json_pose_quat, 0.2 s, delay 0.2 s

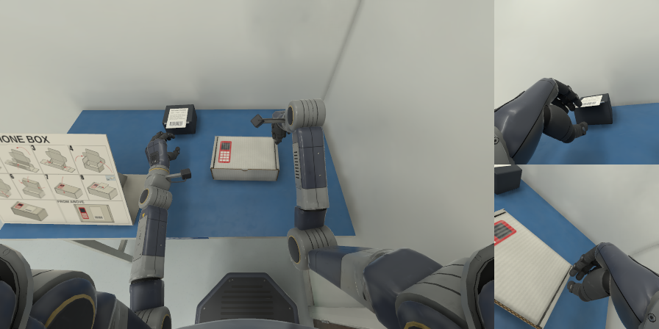R 564 -100 942, 3 1 -100, 100 10 3, 8, tips 15 35 125, 21 58 126, 4 58 126, -13 58 121, -27 60 109. L 583 264 893, 81 -13 -57, -57 -41 -72, 30, tips 15 -24 124, 21 -69 125, 4 -69 125, -12 -69 121, -27 -72 109. Base. Head 0 55. Camera 106 0 1444, 57 0 -82, 0 -100 0
{"right": {"position": [0.564, -0.100, 0.942], "rotation": [0.006, 0.672, 0.740, 0.013], "gripper": 0.008, "thumb": [0.015, 0.035, 0.125], "index": [0.021, 0.058, 0.126], "middle": [0.004, 0.058, 0.126], "ring": [-0.013, 0.058, 0.121], "little": [-0.027, 0.060, 0.109]}, "left": {"position": [0.583, 0.264, 0.893], "rotation": [0.204, -0.727, 0.506, -0.417], "gripper": 0.030, "thumb": [0.015, -0.024, 0.124], "index": [0.021, -0.069, 0.125], "middle": [0.004, -0.069, 0.125], "ring": [-0.012, -0.069, 0.121], "little": [-0.027, -0.072, 0.109]}, "base": [0.000, 0.000, 0.000], "head": [-0.001, 0.959]}

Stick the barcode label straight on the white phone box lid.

{"right": {"position": [0.577, -0.117, 0.946], "rotation": [-0.007, 0.678, 0.735, -0.006], "gripper": 0.000, "thumb": [0.015, 0.042, 0.124], "index": [0.021, 0.049, 0.125], "middle": [0.004, 0.051, 0.126], "ring": [-0.013, 0.052, 0.122], "little": [-0.027, 0.053, 0.110]}, "left": {"position": [0.635, 0.278, 0.880], "rotation": [0.335, -0.654, 0.586, -0.342], "thumb": [0.014, -0.024, 0.125], "index": [0.021, -0.068, 0.125], "middle": [0.004, -0.069, 0.126]}}
